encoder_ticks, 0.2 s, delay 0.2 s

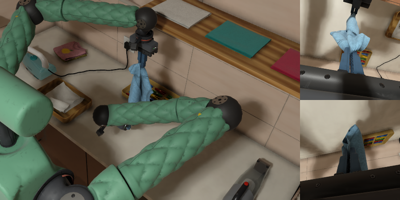R joints 106 19 -119 131 -136 83 -58, 629 41 177, 71 -1 -71, 1 100 0, 4. L joints 108 33 -86 104 108 -99 73, 709 41 462, 0 0 -100, 1 100 0, 4. Torso joints 786. Base. Camera -229 -648 1340, 61 41 -68, 62 -78 8
3251,2268,698,3536,497,2997,1392,4,3279,2418,1067,3234,3275,924,2879,4,786,0,0,2048

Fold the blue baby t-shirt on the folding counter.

3252,2262,705,3535,512,2999,1390,0,3278,2422,1067,3235,3271,924,2875,6,786,0,0,2048
